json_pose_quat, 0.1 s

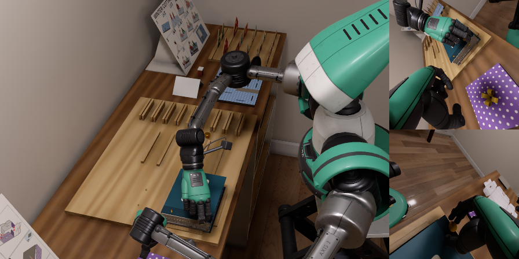R 394 44 878, 0 -2 -100, -24 97 -2, 29, tips 15 25 124, 24 69 126, 6 69 125, -10 40 66, -21 39 60. L 517 225 940, 29 -5 -95, 20 98 1, 18, tips 17 -23 107, 17 -70 108, 6 -44 74, -10 -40 66, -21 -39 59. Base. Camera 349 1049 1923, 5 -80 -60, -100 -7 0
{"right": {"position": [0.394, 0.044, 0.878], "rotation": [0.001, 0.121, -0.993, 0.009], "gripper": 0.029, "thumb": [0.015, 0.025, 0.124], "index": [0.024, 0.069, 0.126], "middle": [0.006, 0.069, 0.125], "ring": [-0.010, 0.040, 0.066], "little": [-0.021, 0.039, 0.060]}, "left": {"position": [0.517, 0.225, 0.940], "rotation": [0.151, 0.101, 0.983, -0.012], "gripper": 0.018, "thumb": [0.017, -0.023, 0.107], "index": [0.017, -0.070, 0.108], "middle": [0.006, -0.044, 0.074], "ring": [-0.010, -0.040, 0.066], "little": [-0.021, -0.039, 0.059]}, "base": [0.000, 0.000, 0.000]}

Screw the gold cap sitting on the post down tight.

{"right": {"position": [0.395, 0.045, 0.878], "rotation": [0.003, 0.340, -0.940, 0.008], "thumb": [0.015, 0.024, 0.124], "middle": [0.006, 0.068, 0.125]}, "left": {"thumb": [0.017, -0.024, 0.107], "middle": [0.006, -0.043, 0.074], "ring": [-0.010, -0.041, 0.065], "little": [-0.022, -0.039, 0.059]}}
